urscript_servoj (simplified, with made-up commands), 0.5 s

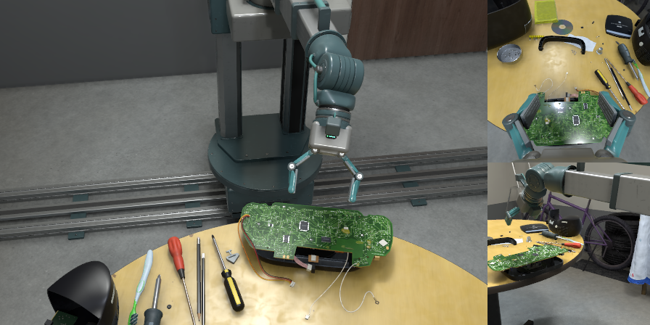R joints -1 96 140 121 -18 -53 20, 923 -48 180, 68 -24 -69, -27 -96 7, 96. Torso joints 526. Camera 1630 -270 937, -73 8 -68, 12 99 -1
servoj([-0.0094, 1.6702, 0.140, 0.121, -0.3153, -0.9180, 0.3462])
rq_move(1)
set_torso([0.526])

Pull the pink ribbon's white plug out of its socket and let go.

halt
